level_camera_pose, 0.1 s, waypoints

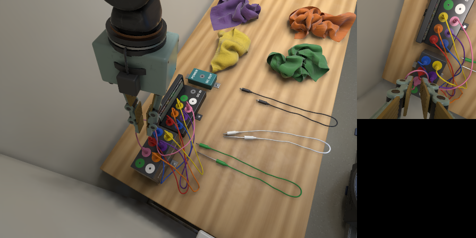R -149 425 226, -23 96 -14, 95 19 -25, 18. Base. Camera 615, -13 87 48, 99 14 0
R463606306477596486595519475018 B500500500

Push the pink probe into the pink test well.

R479605308467593514594532508020
